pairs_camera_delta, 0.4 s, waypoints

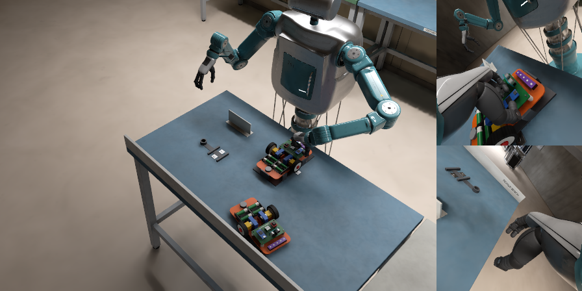R -60 -310 2145, 0 72 69, -74 47 -48, 62, tips 15 8 124, 24 85 125, 6 86 125. L 356 26 1889, -3 69 72, 57 60 -56, 15, tips 18 -26 106, 17 -68 107, 6 -43 73. Base. Camera 1389, 0 -72 -69

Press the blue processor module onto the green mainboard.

R: position x=+0 y=-1 z=+0 rotation rx=-0.3 ry=+0.6 rz=+0.5 grip=-1 thumb thumb_x=+0 thumb_y=+0 thumb_z=+0 index index_x=+0 index_y=+0 index_z=+0 middle middle_x=+0 middle_y=+0 middle_z=+0 | L: position x=+2 y=-6 z=-3 rotation rx=-2.0 ry=-4.9 rz=-6.8 grip=-1 thumb thumb_x=+0 thumb_y=+0 thumb_z=+0 index index_x=+0 index_y=+0 index_z=+0 middle middle_x=+0 middle_y=+0 middle_z=+1 | base forward=+0 left=+0 turn_left=+0.0
